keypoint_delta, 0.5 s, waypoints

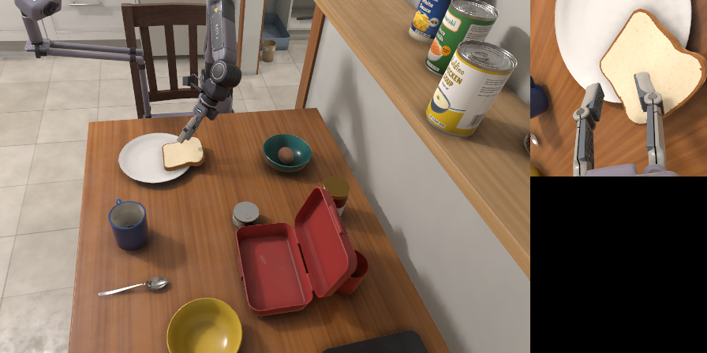R -138 690 798, -49 83 -28, 29 45 84, 31. Camera 779, 8 72 69, 99 -11 0

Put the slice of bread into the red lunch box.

R568508513449457512475486485
